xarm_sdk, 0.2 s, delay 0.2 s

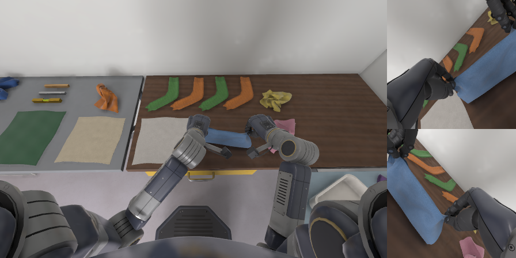R 436 -225 929, 30 1 -95, 92 27 29, 0, tips 16 40 125, 22 51 126, 6 51 126, -13 47 122, -28 49 109. L 436 -35 929, 31 0 -95, -92 27 -30, 0, tips 18 -56 120, 17 -64 127, 5 -39 120, -13 -47 122, -28 -50 109. Base. Head 0 57. Camera 102 -1 1470, 54 0 -84, 0 -100 0
right.set_servo_cartesian([436.3, -225.2, 928.6, 163.0, 4.4, 105.2])
right.set_gripper_position(0)
right.move_thumb(16.1, 39.7, 125.1)
right.move_index(21.6, 51.0, 125.9)
right.move_middle(6.4, 51.4, 126.2)
right.move_ring(-12.5, 46.7, 122.1)
right.move_little(-27.6, 49.0, 109.3)
left.set_servo_cartesian([436.3, -34.9, 929.2, -162.8, 4.6, -105.1])
left.set_gripper_position(0)
left.move_thumb(17.7, -55.7, 119.8)
left.move_index(17.2, -63.7, 126.6)
left.move_middle(4.7, -39.1, 120.2)
left.move_ring(-12.5, -47.1, 122.0)
left.move_little(-27.6, -49.5, 109.3)
base.move(0.0, 0.0, 0.0)
head.move(-0.1, 57.4)

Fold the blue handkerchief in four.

right.set_servo_cartesian([412.7, -225.8, 908.6, 164.0, 4.2, 105.3])
right.move_thumb(21.3, 81.8, 100.8)
right.move_index(18.5, 26.6, 113.7)
right.move_middle(4.8, 37.8, 119.3)
right.move_ring(-12.5, 46.6, 122.1)
right.move_little(-27.8, 49.3, 109.3)
left.set_servo_cartesian([413.0, -34.8, 908.6, -163.8, 4.4, -105.1])
left.move_thumb(20.8, -79.7, 102.5)
left.move_index(20.1, -36.0, 115.8)
left.move_middle(4.8, -38.9, 119.4)
left.move_little(-27.1, -50.2, 109.3)
base.move(-0.2, 0.2, 0.0)
